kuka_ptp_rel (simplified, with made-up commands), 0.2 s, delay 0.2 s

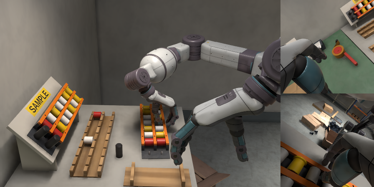R joints 125 47 -97 103 122 -107 -124, 592 -216 53, -4 0 -100, -100 -7 3, 16, tips 22 40 154, 33 76 155, 9 77 155. L joints 91 83 -16 130 88 -99 42, 520 398 335, 0 0 -100, -100 0 0, 119, tips 22 14 152, 30 -130 154, 6 -130 154. Torso joints 350. Base. Camera 654 929 726, 4 -91 -42, -100 -4 0

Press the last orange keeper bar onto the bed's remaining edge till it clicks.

R: PTP_REL {A1 0.32, A2 0.04, A3 0.39, A4 0.01, A5 0.44, A6 -0.50, A7 0.26}
R: GRIP(15.6)
L: PTP_REL {A1 0.04, A2 -0.07, A3 -0.02, A4 -0.01, A5 -0.04, A6 -0.06, A7 0.01}
